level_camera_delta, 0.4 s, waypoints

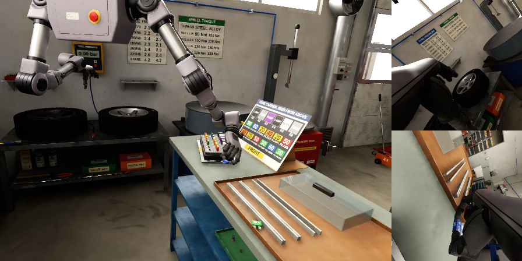R 162 462 1035, -45 85 -26, 38 -8 -92, 13, tips 14 26 108, 22 64 109, 5 45 65, -12 42 58, -28 40 52. L -626 198 1539, 0 88 48, -25 46 -85, 96, tips 15 12 123, 26 -105 124, 5 -106 125, -16 -106 122, -40 -102 103. Base. Camera 508, 2 29 96, 100 -5 0

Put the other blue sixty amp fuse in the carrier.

R495487508498473523487t502509497i499491496m500500498r500501499l500501499 L500500500 B500500500
